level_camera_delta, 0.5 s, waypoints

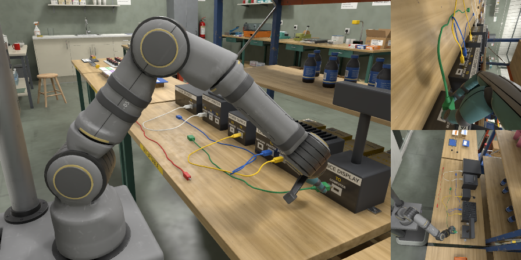R 289 375 634, 65 74 17, -21 -4 98, 11, tips 13 20 105, 14 49 106, 6 38 53. Base. Camera 444, 0 35 94, 100 0 0

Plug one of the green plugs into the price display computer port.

R519521511500458500489t502514497i502486495m500500500 B500500500
